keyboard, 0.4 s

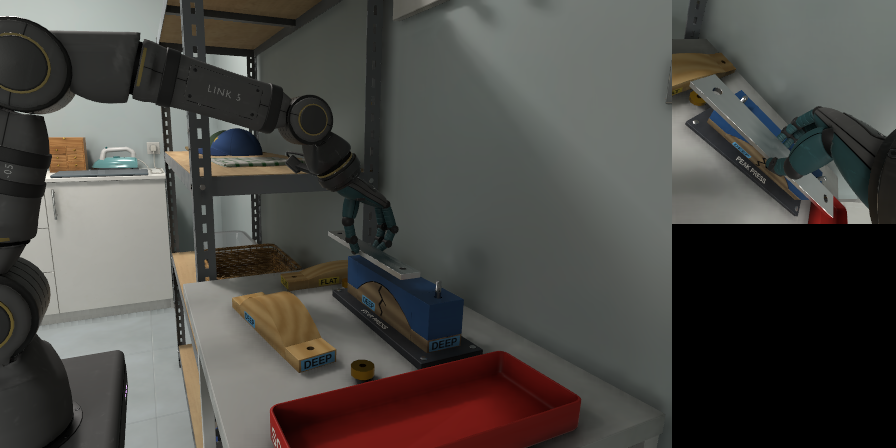R 49 172 665, 0 100 0, 92 0 40, 25, tips 12 21 104, 17 58 105, 3 58 105. Base. Camera 1118, 0 20 98, 100 -1 0

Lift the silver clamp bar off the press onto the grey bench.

> a32 f65 x15
